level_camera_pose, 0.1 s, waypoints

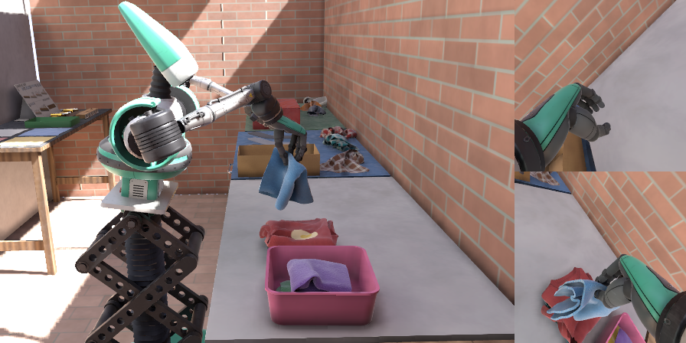R 82 343 1361, 1 100 1, 89 -2 46, 1, tips 9 34 124, 22 49 125, 4 51 127, -13 48 121, -27 49 109. L 120 445 1894, 22 97 -5, -95 22 22, 33, tips 15 -23 124, 21 -70 125, 4 -71 125, -12 -71 121, -27 -73 109. Base. Camera 600, -1 27 96, 100 2 0
R520586590501600501589498546001t500500500i500500500m500500500r500500500l500500500 L530611724522597495405522522033t500500500i500500500m500500500r500500500l500500500 B500500500

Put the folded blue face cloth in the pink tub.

R516586579500600499593500536001t511538481i496479489m501486492 Lm500499500r500501500l499500500 B500501500
